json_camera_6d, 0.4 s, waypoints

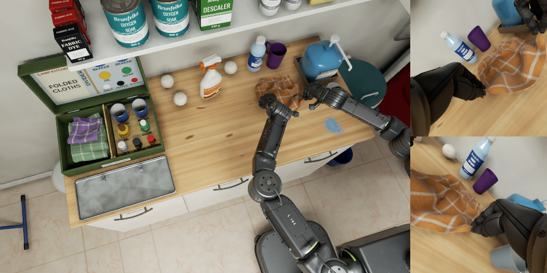R 450 -177 1261, -3 30 95, -29 -91 28, 0, tips 13 33 105, 19 41 105, 5 41 105, -11 38 103, -24 40 92. L 277 -132 1231, -2 28 96, 7 96 -28, 0, tips 12 -34 105, 17 -43 106, 2 -38 105, -10 -38 103, -23 -40 92. Base. Camera 2077, 1 -37 -93
{"right": {"position": [0.450, -0.177, 1.261], "rotation": [-0.956, 0.272, -0.113, -0.293, -0.915, 0.277], "gripper": 0.000, "thumb": [0.013, 0.033, 0.105], "index": [0.019, 0.041, 0.105], "middle": [0.005, 0.041, 0.105], "ring": [-0.011, 0.038, 0.103], "little": [-0.024, 0.040, 0.092]}, "left": {"position": [0.277, -0.132, 1.231], "rotation": [0.997, -0.062, 0.037, 0.070, 0.957, -0.281], "gripper": 0.000, "thumb": [0.012, -0.034, 0.105], "index": [0.017, -0.043, 0.106], "middle": [0.002, -0.038, 0.105], "ring": [-0.010, -0.038, 0.103], "little": [-0.023, -0.040, 0.092]}, "base": [0.000, 0.000, 0.000]}

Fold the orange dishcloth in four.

{"right": {"position": [0.461, -0.187, 1.206], "rotation": [-0.923, 0.355, -0.150, -0.380, -0.903, 0.202], "gripper": 0.000, "thumb": [0.016, 0.062, 0.091], "index": [0.015, 0.025, 0.097], "middle": [0.004, 0.033, 0.101], "ring": [-0.010, 0.038, 0.103], "little": [-0.023, 0.040, 0.092]}, "left": {"position": [0.274, -0.136, 1.181], "rotation": [0.996, -0.079, 0.047, 0.087, 0.969, -0.232], "gripper": 0.000, "thumb": [0.016, -0.063, 0.090], "index": [0.016, -0.025, 0.098], "middle": [0.005, -0.031, 0.101], "ring": [-0.010, -0.038, 0.103], "little": [-0.023, -0.040, 0.092]}, "base": [0.000, 0.000, 0.000]}
